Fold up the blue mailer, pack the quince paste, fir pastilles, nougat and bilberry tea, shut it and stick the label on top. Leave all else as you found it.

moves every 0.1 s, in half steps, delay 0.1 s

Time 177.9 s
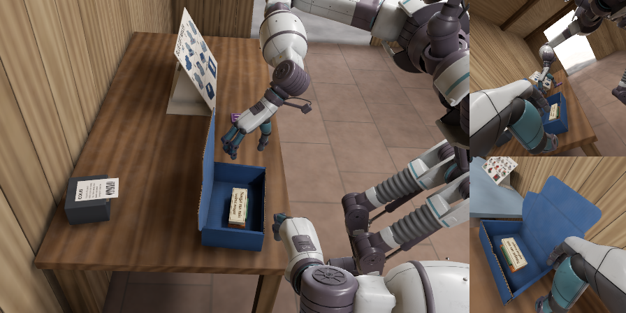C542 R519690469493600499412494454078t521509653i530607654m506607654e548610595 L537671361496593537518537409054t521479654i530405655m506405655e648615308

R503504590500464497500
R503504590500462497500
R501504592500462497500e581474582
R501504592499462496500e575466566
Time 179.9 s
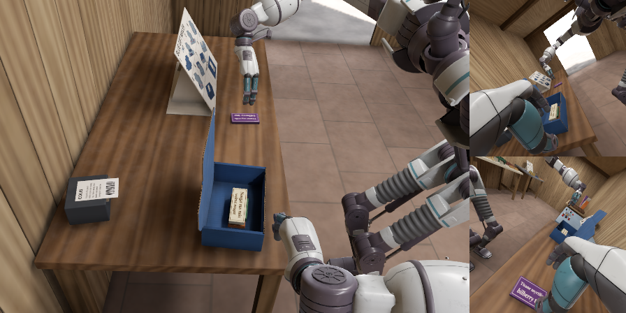C542 R522692549500600496507496400078t521509653i530607654m506607654e601612642 L537671362497593537518537409054t521479654i530405655m506405655e648616308

R497534502
R495564504
R495576504
R497570502e484518492
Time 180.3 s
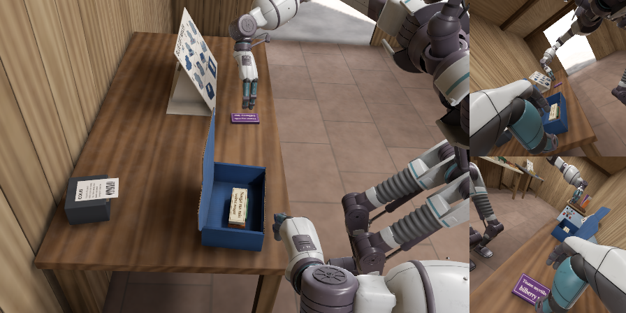C542 R521699549501600497507497400078t521509653i530607654m506607654e600614642 L537671362497593537518537409054t521479654i530405655m506405655e648616308

R500562500e488514494
R502550499e492514496
R500536500e492508496
R501526502
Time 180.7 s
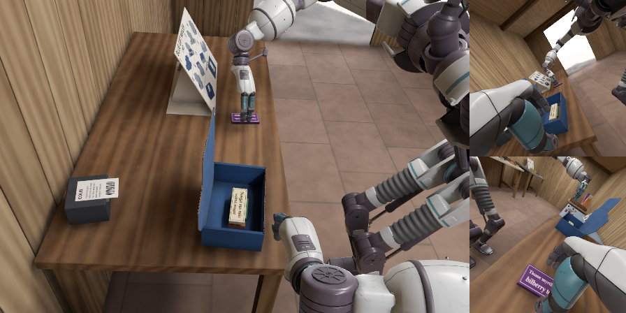C542 R521713549501600497507497400078t521509653i530607654m506607654e596618640 L537671362497593537518537409054t521479654i530405655m506405655e648615308

R498520501
R500520500
R500512500
hold
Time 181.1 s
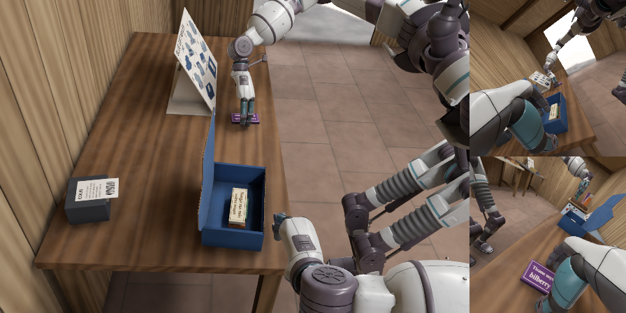C542 R521718550501600497507497400078t521509653i530607654m506607654e595620639 L537671362497593537518537409054t521479654i530405655m506405655e648616308

hold
hold
R500502500t501500500
R500500500498500501500t500503500i500498500m500498500
Rt500506500i500494500m500495500
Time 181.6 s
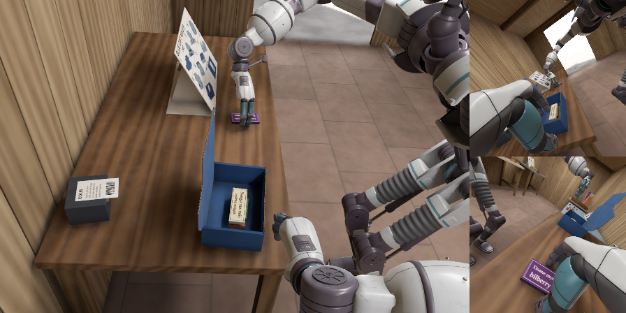C542 R521718550500600497507497400078t521509653i530607654m506607654e595619639 L537671362497593537518537409054t521479654i530405655m506405655e648616308

Rt500510500i500491500m500492500
Rt500512500i500490500m500490500
Rt500511500i500489500m500489500
Rt500510500i500494500m500489500
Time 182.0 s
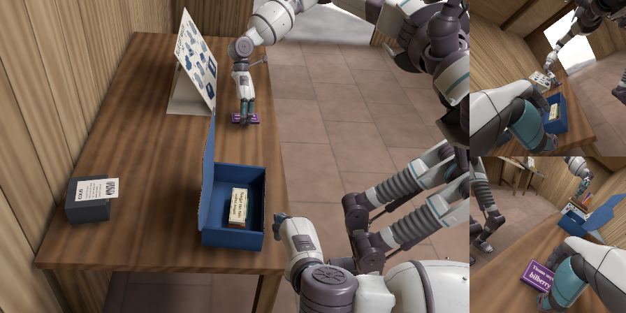C542 R521718550500600497507497400059t521519653i530597655m506598654e595620640 L537671362497593537518537409054t521479654i530405655m506405655e648616308

Rt500497500i500501500m500499500
Rt501511499i500493499m500498499
Rt502524495i500484497m500494498
Rt503536492i500478495m500490497
R500498500t503534492m500490497
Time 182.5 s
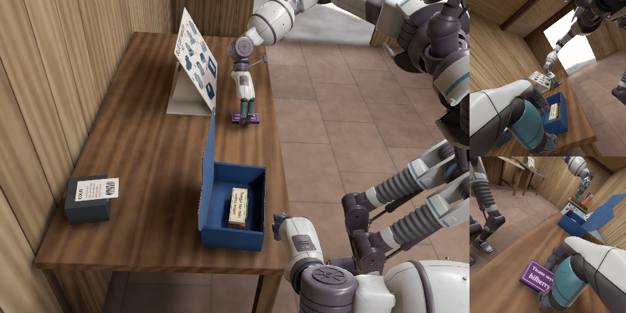C542 R521718550500600497507497400052t521521653i530593654m506594654e595620640 L537671362497593537518537409054t521479654i530405655m506405655e648616308

R500486500t503535492i499476495m500487497
R500468500t503534491
R500442500
R500420497t503535491e516474508
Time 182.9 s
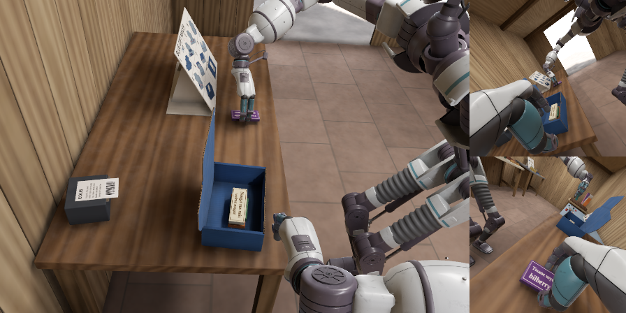C542 R521713550500600497507497400051t521522653i529593655m505593654e597619640 L537671362497593537518537409054t521479654i530405655m506405655e648616308

R500410493500504500500e516466508
R498414484500510500500
R497440470499522498500
R495466454499532498500
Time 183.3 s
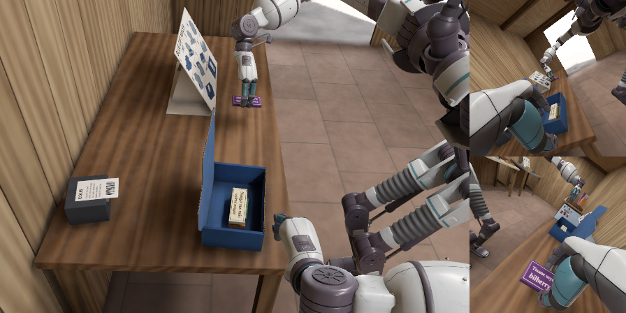C542 R521695547499600497502497400051t521522653i529593655m505593654e600613642 L537671362497593537518537409054t521479654i530405655m506405655e648616308

R496488448500538500500
R496494445498538501500e496486498
R496496445498538501500e487480492
R498498447500538503500
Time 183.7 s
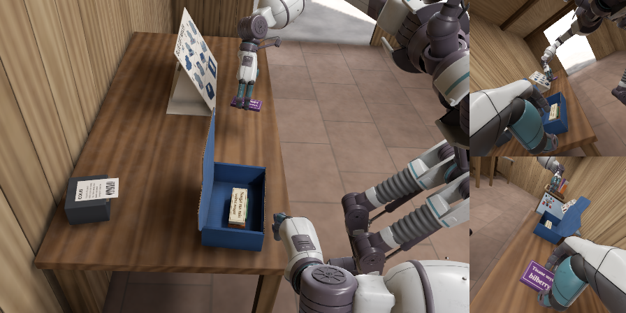C542 R520692536499600496474496404051t521522653i529593655m505593654e600610642 L537671362497593537518537409054t521479654i530405655m506405655e648616308

R498498447500538503500
R496498445500538503500
R496498445500538503500
R496498445500538503500
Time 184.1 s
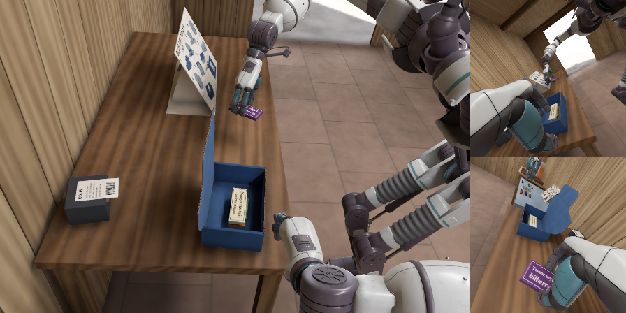C542 R519691524498600497448497415051t521522653i529593655m505593654e595606639 L537671362497593537518537409054t521479654i530405655m506405655e648616308

R496498445500538503500
R496498445500538503500
R496498445498538504500e450512467
R495498444498538504500e445514464
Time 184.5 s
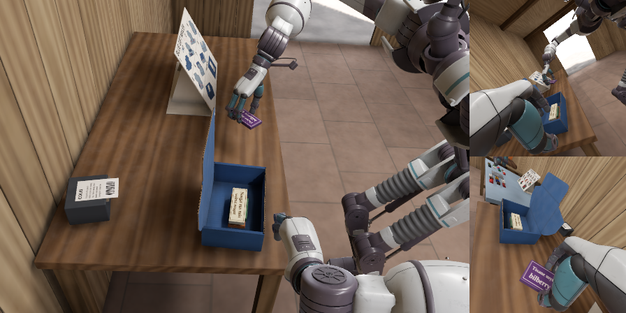C542 R518690512496600498426496433051t521522653i529593655m505593654e586606634 L537671362497593537518537409054t521479654i530405655m506405655e648616308

R495498444500538503500e437516452
R494498445500538503500e434512449
R496498445500538503500
R496500445501538502500t502534491
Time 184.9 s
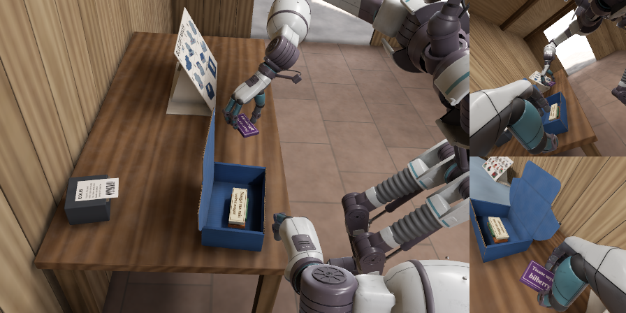C542 R517690501495600497410494457051t521522653i529593655m505593654e573608624 L537671362497593537518537409054t521479654i530405655m506405655e648615308

R495498444501538502500
R495498444501538502500e426506415
R496500445501540502500e428504411
R496498448501536502500e437506412
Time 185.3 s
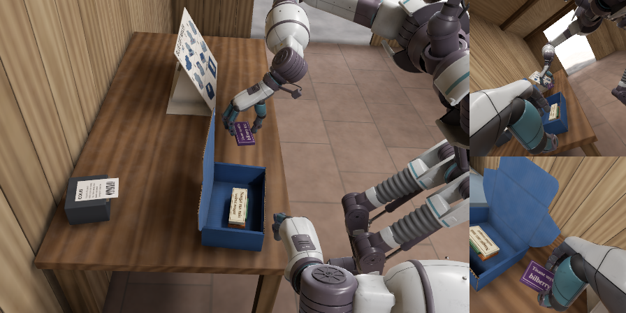C542 R516689489494600499401494485051t521522653i529593655m505593654e558611609 L537671362497593537518537409054t521479654i530405655m506405655e648615308

R499500466501522502500e460506440
hold
hold
hold
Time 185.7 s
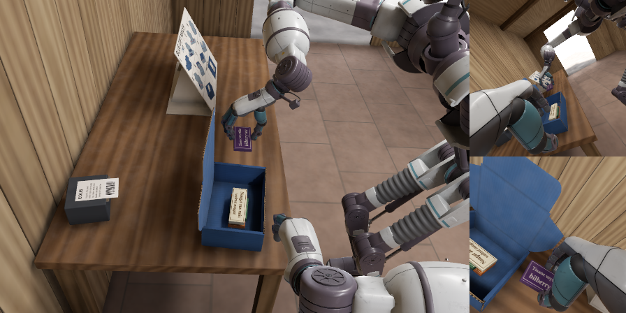C542 R516689483493600500400493499051t521522653i529593655m505593654e550612597 L537671361497593537518537409054t521479654i530405655m506405655e648616308

hold
hold
R499502498
hold
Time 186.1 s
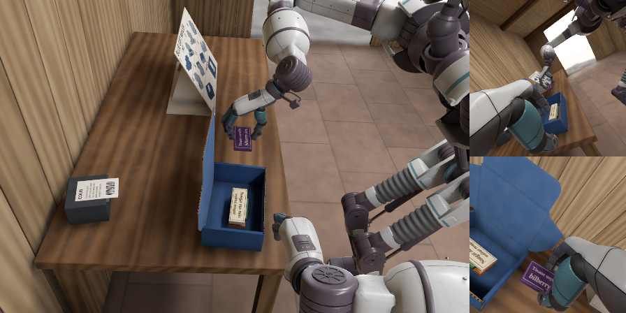C542 R516689483493600500400493499051t521522653i529593655m505593654e550612597 L537671361497593537518537409054t521479654i530405655m506405655e648616308

hold
R500500500
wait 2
B499501500
B498504499
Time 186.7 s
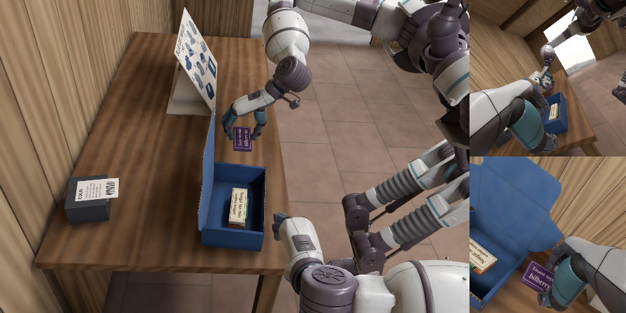C542 R515689483493600500400493499051t521522653i529593655m505593654e550612597 L537671362497593537518537409054t521479654i530405655m506405655e648616308

B496509498
B494514497
B492518496
B491522495
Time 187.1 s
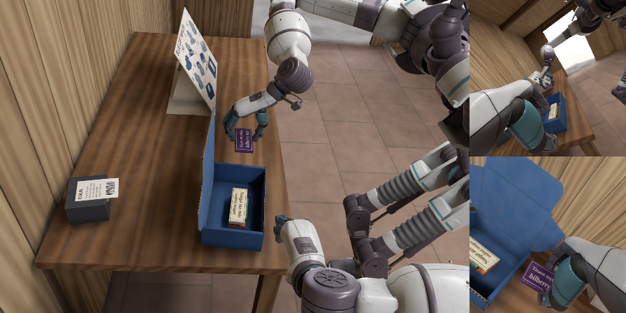C542 R517689481493600500400493499051t521522653i529593655m505593654e552612594 L537671359497593537518537409054t521479654i530405655m506405655e649616304

B489526494
B488529493
B486532493
B485534493
